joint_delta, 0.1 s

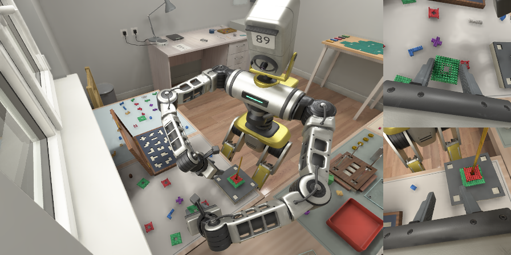R joints 86 14 -102 79 -49 89 -108, 331 3 93, -69 14 -71, 20 98 1, 50. L joints 74 22 -81 52 -59 81 -91, 518 57 68, -30 -64 -71, -91 42 0, 52. Torso joints 340. Base. Camera 763 273 759, -54 -52 -66, -69 72 0

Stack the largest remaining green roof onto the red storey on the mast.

R515586489549497523467500 L523588508673507466615492 B500500500
